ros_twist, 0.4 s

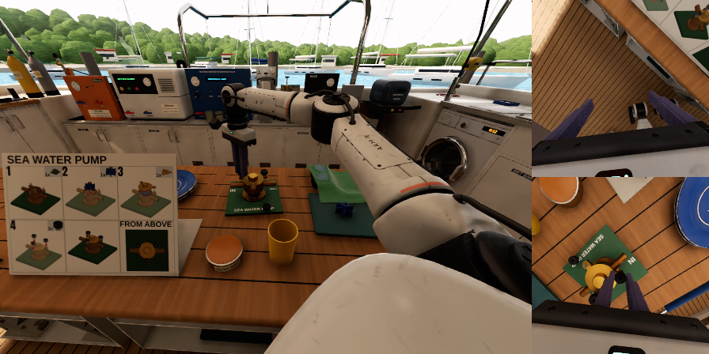R 589 -408 109, 0 0 -100, 100 -5 0, 25. L 469 260 160, 0 0 -100, 0 -100 0, 128. Base. Head -46 33. Camera 132 -64 446, 58 -61 -54, -72 -69 0

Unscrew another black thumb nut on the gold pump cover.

right_twist: {linear: {x: 0.001, y: 0.002, z: 0.000}, angular: {x: 0.00, y: 0.00, z: 2.09}}
right_gripper: {position: 0.000}
left_twist: {linear: {x: 0.000, y: 0.000, z: 0.000}, angular: {x: 0.00, y: 0.00, z: 0.00}}
left_gripper: {position: 0.128}
cmd_vel: {linear: {x: 0.000, y: 0.000}, angular: {z: 0.000}}
head: {pan: 0.00, tilt: 0.00}
